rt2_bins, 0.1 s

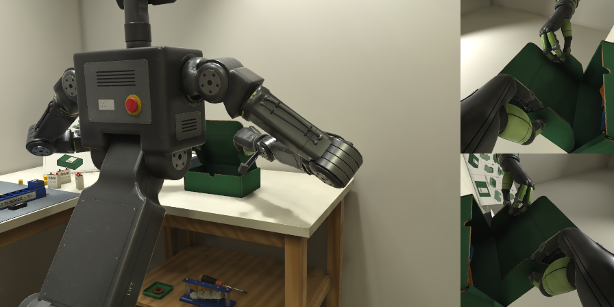R 409 -92 948, 76 39 -52, 4 77 63, 0, tips 14 38 123, 23 50 124, 5 56 124, -10 43 56, -22 42 51. L 408 93 948, 76 -39 -52, -3 78 -63, 0, tips 13 -37 122, 22 -49 124, 5 -55 123, -10 -43 56, -22 -42 51. Base. Camera -774 -676 1184, 87 47 -18, 47 -88 -3

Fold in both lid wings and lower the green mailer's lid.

0 124 127 123 126 115 129 255 128 128 128 128 128 128 128 128 128 128 128 128 128 128 128 124 129 123 130 115 127 255 128 129 129 128 128 128 128 128 128 128 128 128 128 128 128 128 128 128
